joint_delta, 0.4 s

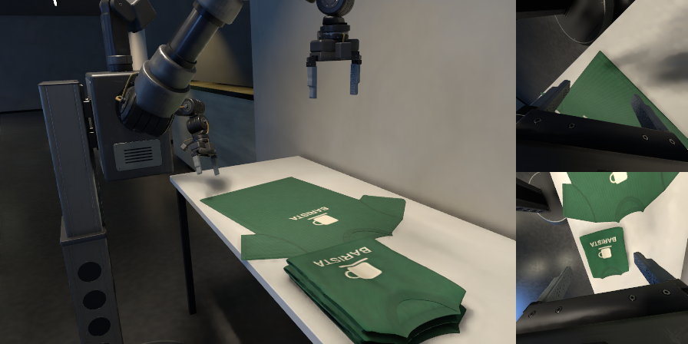R joints 152 32 -145 89 -81 49 -144, 497 -394 471, 0 1 -100, 100 0 0, 110. L joints 57 71 -67 126 -67 5 89, 372 311 114, 0 -48 -88, 78 55 -30, 110. Torso joints 764. Base. Camera -78 -1207 555, 39 88 -28, 91 -42 -4

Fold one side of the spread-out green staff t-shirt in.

R502497498496497504495500 L684391293496496471498500 T497 B500500500
